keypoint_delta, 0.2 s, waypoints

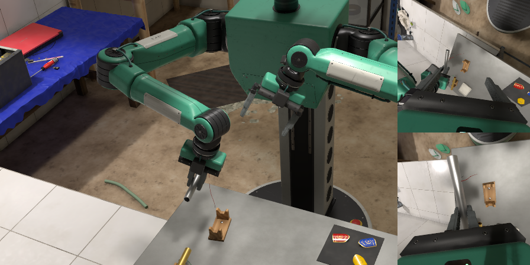R -127 1057 1228, -30 95 9, 90 32 -30, 17. L 70 921 1292, -49 87 -3, 85 48 -21, 110. Camera 1210, -7 59 81, 99 11 0

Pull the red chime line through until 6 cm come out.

R511533491509504494478494506 L500500500503503499496498501
